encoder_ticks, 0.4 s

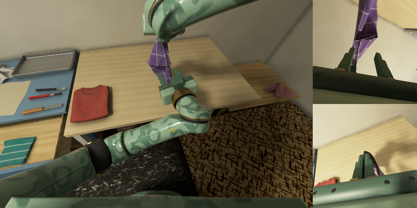R joints 129 10 -121 99 75 -73 -55, 610 -17 1146, 84 2 -54, 2 -100 0, 2. L joints 41 -9 -67 95 -14 -118 117, 514 -42 1035, 95 27 -14, -29 94 -17, 48. Torso joints 340. Base. Head 0 54. Camera 139 0 1366, 59 0 -81, 0 -100 0
3512,2157,671,3177,2905,1218,1424,2,2509,1946,1284,3124,1890,704,3378,48,340,0,0,2048,2048,2662

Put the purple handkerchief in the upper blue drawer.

3513,2158,671,3178,2905,1218,1424,0,2598,1937,1226,3077,2058,571,3525,48,340,0,0,2048,2049,2662
